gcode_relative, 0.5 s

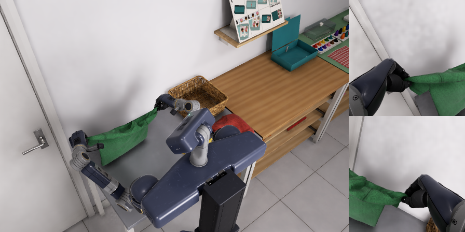R 608 -189 1080, 47 36 -81, 84 8 53, 0, tips 15 39 126, 17 54 126, 4 48 126, -13 47 121, -28 49 109. L 608 242 1117, 47 -36 -81, -84 9 -53, 0, tips 14 -40 125, 19 -52 126, 4 -51 126, -12 -46 122, -28 -49 109. Base. Camera -496 506 2389, 55 -41 -73, -60 -80 0

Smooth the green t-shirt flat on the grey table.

T1 G91 G1 X-57.7 Y-0.3 Z-38.8 A-0.6 B3.4 C0.2 S0.0
T2 G91 G1 X-59.9 Y0.6 Z-39.4 A0.2 B3.4 C0.1 S0.0
